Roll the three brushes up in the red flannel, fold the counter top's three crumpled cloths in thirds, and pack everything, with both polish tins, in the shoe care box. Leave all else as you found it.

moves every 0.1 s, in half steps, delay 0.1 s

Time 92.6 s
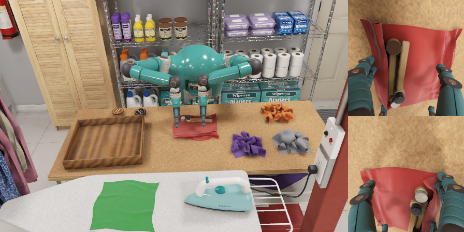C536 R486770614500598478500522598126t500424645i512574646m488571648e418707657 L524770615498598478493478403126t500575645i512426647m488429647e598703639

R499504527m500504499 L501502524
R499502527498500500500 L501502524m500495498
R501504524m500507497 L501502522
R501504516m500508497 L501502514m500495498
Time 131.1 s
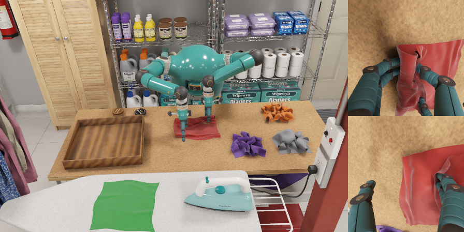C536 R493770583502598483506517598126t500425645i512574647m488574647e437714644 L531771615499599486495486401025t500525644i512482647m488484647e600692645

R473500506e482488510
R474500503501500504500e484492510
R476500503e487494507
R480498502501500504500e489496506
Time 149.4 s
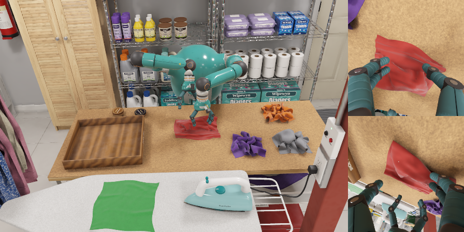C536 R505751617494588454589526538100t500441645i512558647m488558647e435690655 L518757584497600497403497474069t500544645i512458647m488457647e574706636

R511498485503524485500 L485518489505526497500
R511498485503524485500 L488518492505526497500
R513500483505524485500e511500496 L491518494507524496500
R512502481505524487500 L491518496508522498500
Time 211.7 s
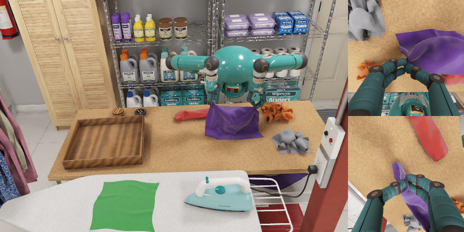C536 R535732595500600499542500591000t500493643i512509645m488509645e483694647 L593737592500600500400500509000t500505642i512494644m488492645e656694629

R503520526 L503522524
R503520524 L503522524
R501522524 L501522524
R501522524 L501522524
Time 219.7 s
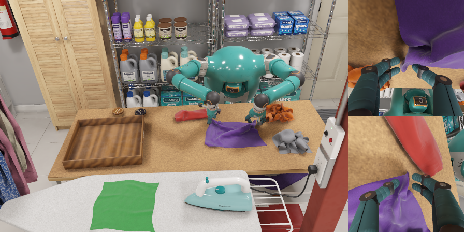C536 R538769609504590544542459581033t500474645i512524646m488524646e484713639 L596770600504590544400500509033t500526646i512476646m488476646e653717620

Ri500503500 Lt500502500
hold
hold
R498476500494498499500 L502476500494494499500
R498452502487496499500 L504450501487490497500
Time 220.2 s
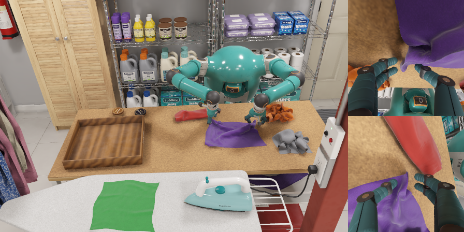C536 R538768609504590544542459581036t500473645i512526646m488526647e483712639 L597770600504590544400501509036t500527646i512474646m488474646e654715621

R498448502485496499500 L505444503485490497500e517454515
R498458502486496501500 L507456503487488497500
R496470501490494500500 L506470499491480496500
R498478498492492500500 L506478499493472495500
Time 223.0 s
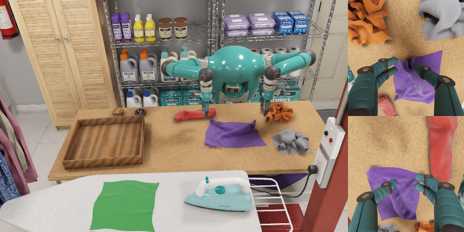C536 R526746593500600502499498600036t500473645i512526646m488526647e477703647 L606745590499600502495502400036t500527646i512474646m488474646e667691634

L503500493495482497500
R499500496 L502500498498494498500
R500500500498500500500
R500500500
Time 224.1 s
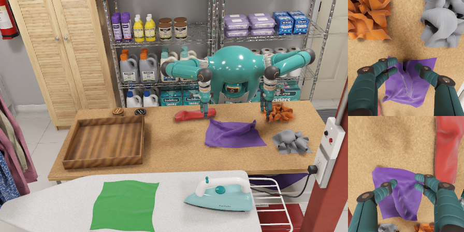C536 R526746591500600500497500600036t500473645i512526646m488526647e477704647 L607746589500600500503500400036t500527646i512474646m488474646e667690634

hold
hold
R512516498500502500500t500496500i500505500m500505500e505498497 L478510501500502500500t500504500i500496500m500495500
R524530497t500487500i500513500m500513500 L455520501t500513500i500487500m500487500
R526536497500502500500t500479500i500521500m500521500 L449526502500504500500t500521500i500479500m500479500
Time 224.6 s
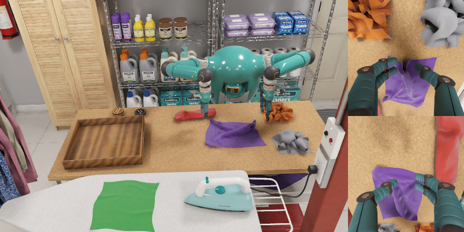C536 R528748591500600500498500600040t500471646i512528646m488528647e478704646 L604747590500600500502500400039t500529646i512472646m488472646e663691633

R522536495500504500500t500482500i500518500m500518500 L456526503t500521500i500478500m500479500
R520534496500504500500i500512500 L462528502500504500500i500485500
R520534498500504500500 L465530501
R514534499500504500500 L471532500500504500500
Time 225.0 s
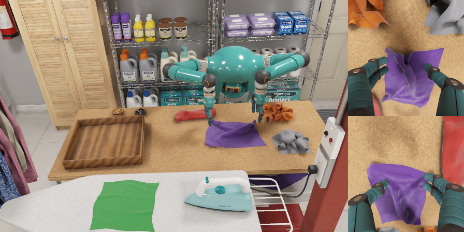C536 R533756590500600500500500600078t500452646i512547646m488547647e480707643 L593754590501600500500500400083t500551646i512450647m488450647e657693629

R512532498 L478532501
R508534498500502500500 L484534501t500501500
R506534499 L488538500
R504534501e500506498 L492542500
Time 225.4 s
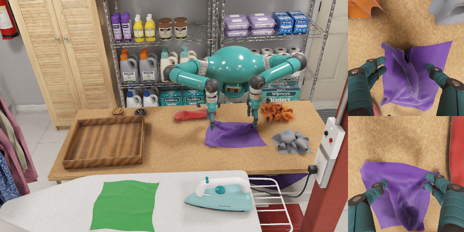C536 R535764590500600500502500600079t500451646i512548646m488547647e480710642 L589762590501600500498500400085t500552646i512449647m488450646e654696627

R504532501 L494542499
R504526499 L494538499
R502526500 L496532501e495508495
R500522500 L498526500e498504498
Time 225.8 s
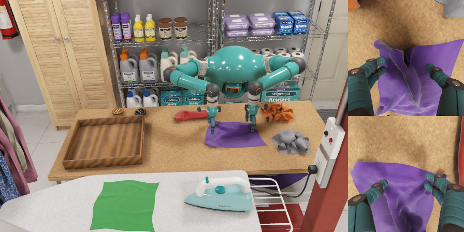C536 R536769590500600500502500600079t500451646i512548646m488547647e480712641 L588769590500600500498500400085t500552646i512449647m488450646e652699626

R500518500 L500520500
R500516500 L502518500
R500512500 L502514500
R500510500 L500510500
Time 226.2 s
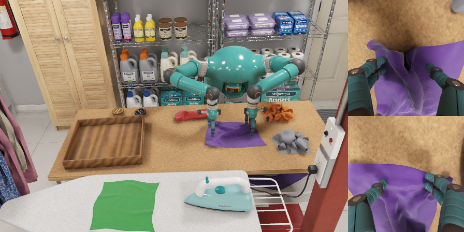C536 R536773590500600500502500600079t500451646i512548646m488547647e480713641 L588774590501600500498500400085t500552646i512449647m488450646e652701625

R500508500t500499500i500501500m500501500 L500506500t500502500i500497500m500497500
R498506500
R494504501t500498500i500502500m500502500 L502506502t500503500i500495500m500495500
R492504502m500503500 L505506503t500504500i500493500m500493500
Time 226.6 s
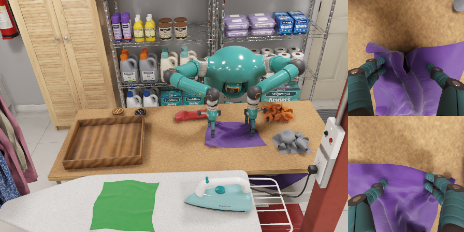C536 R536774590500600500502500600080t500451646i512548646m488547647e480714641 L588774590500600500498500400088t500554646i512449647m488449646e652701625

R492504502t500497500i500503500m500504500 L505506505t500502500
R492504502i500504500m500504500 L505506505t500505500i500490500m500491500
R490504502t500497500i500504500m500505500 L505506503t500503500
R490504502i500504500 L507506503t500507499i500487499m500491499
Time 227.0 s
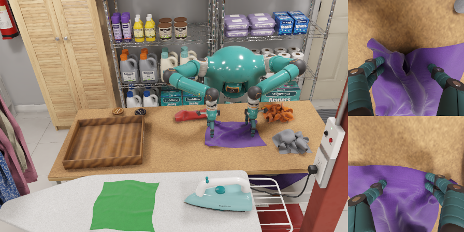C536 R534774590500600500502500600084t500449646i512550646m488549646e479714642 L589774590500600500499500400096t500557646i512446647m488442647e653701625

R492504502t500497499i500504500m500505500 L507506505t500505499m500495499
R492504502i500504500m500505500 L505506505t500508499i500487498m500497500
R490504502t500497500i500504501m500506500 L505504503i500490498m500500501
R490504502t500499500 L505504503t500508499i500489498m500499501
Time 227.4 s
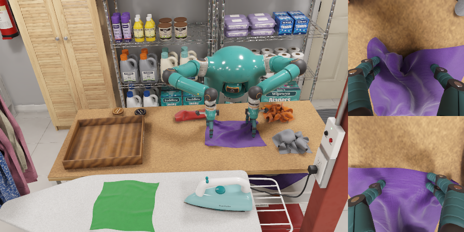C536 R533774591500600500502500600090t500446645i512553647m488553647e478714642 L590774591500600500498500400113t500565645i512433646m488436646e654701625

R492504502i500504500m500504500 L505504503t500507499i500495499m500498500
R492504502i500503500 L507504503t500504500i500501501m500495500
R490504502i500503500m500499500 L507504503t500501501m500493500
R490504502m500498500 L507504503t500500501m500492499
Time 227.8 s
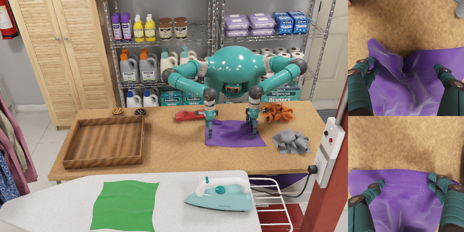C536 R532774591500600500502500600093t500446645i512555647m488556647e477714643 L591774591500600501499501400122t500571644i512428645m488435647e655701626

R490504502t500498501i500503500m500499500 L505504505t500501501i500500501m500492499
R492504502m500499500 L505504505t500502501i500498501m500492499
R492504502t500497500i500503499m500501500 L505504503t500503501i500497501m500493499
R490504502t500498500m500501500 L507504503t500504500i500495500m500494499
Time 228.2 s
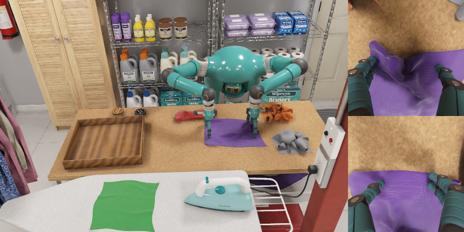C536 R531774591500600500502500600094t500444646i512556647m488555647e476714644 L591774592500600500498500400126t500573645i512429647m488426646e656700626

R490504500t500498500m500501500
Lm500502501
Li500498499m500504501
Ri500498501m500499500 Lt500501500
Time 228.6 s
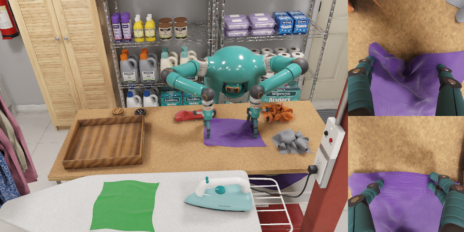C536 R530774591500600500502500600097t500443646i512557646m488556646e476714644 L592774592500600500498500400126t500576645i512425646m488424646e657700626

Lm500503501
Li500498500m500503501
Lm500503501
Ri500498500 L502500500t500499500i500499500m500504501
L500480500504500499500
Rt500500499 L498458500508500500500i500501500m500503501
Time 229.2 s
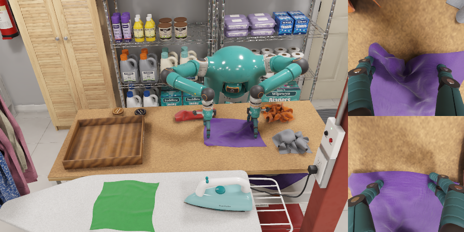C536 R530774591500600500502500600096t500443646i512556647m488556646e476714644 L592773592501600501498501400126t500576646i512424646m488427647e657700626

L496454503508500500500i500502500m500499500
L497464507510500500500
R498504500m500499501 L497476517510500500500
Rt500501500i500498500 L497488527512500500500
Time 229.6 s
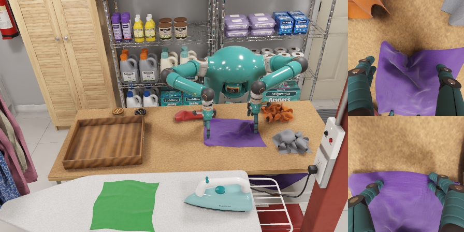C536 R530774591500600500502500600096t500443645i512556647m488556646e476714644 L592765594500600508498508400126t500575646i512426647m488426647e656698627

L500492539512500500500
Ri500499500 L499494545512500500500
Rt500500501 L500496541512500500500
Ri500501500 L500500531512500500500
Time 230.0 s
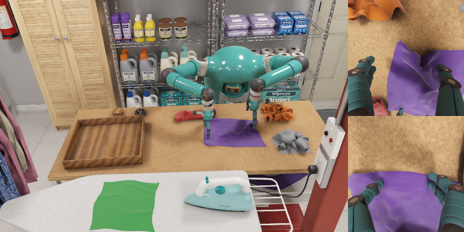C536 R530774591500600500502500600095t500443645i512555647m488556647e476714644 L592763604501598518498518402126t500575646i512426647m488426647e658697628

Rm500499500 L501508516508500500500
L500516508e500500500
L501526504
L500532502
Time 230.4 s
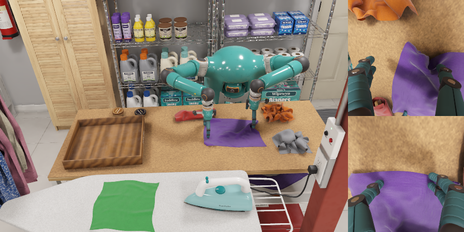C536 R530774591500600500502500600095t500443646i512555647m488555647e476714644 L592767606501598521498521402126t500575646i512426647m488426647e658698627

L500530500
L500522500
L502512502
Rt500501500 L506506501
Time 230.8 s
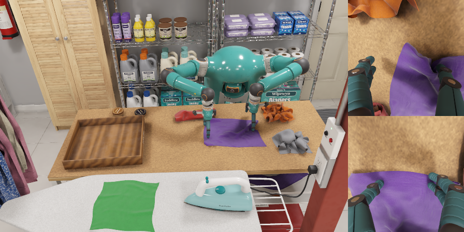C536 R530774591500600500502500600095t500443646i512555647m488555647e476714644 L592771607500598520498520402126t500576645i512426647m488426647e658700627

L515504501
L520504500t500499500
L522504499
L525504501
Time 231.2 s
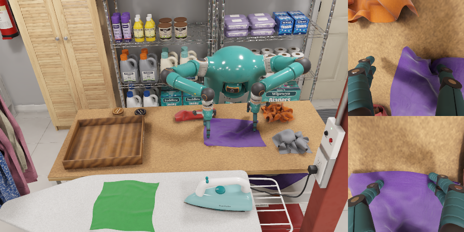C536 R530774591500600500502500600095t500443646i512555647m488556647e476714644 L595771607500598520498520402126t500576645i512426647m488426647e661700627

L527504501
L527502501t500498501
L527502501
L524502499
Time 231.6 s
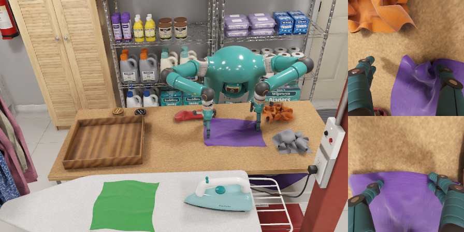C536 R530774591500600500502500600095t500443646i512555647m488556647e476714644 L601771607500598520498520402126t500576645i512426647m488426647e666700629

L520504498t500498501
L516502499
L514492499
Rt500501499 L510478500
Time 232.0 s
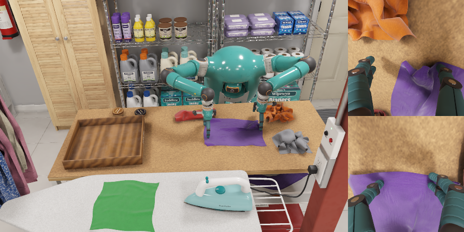C536 R530774591500600500502500600095t500443646i512555647m488556647e476714644 L604770607500598520498520402126t500574646i512426647m488426647e669700630

L504460499
L502452500t500501500
L500468500
Rt500499501 L500488498
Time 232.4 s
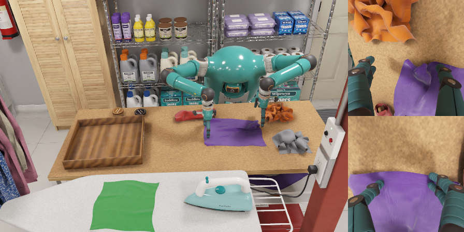C536 R530774591500600500502500600094t500444645i512555647m488556647e476714644 L605762607501598521498521402126t500575646i512426647m488426647e669697631

hold
hold
hold
L485500487496500499500t500492500i500509500m500508500
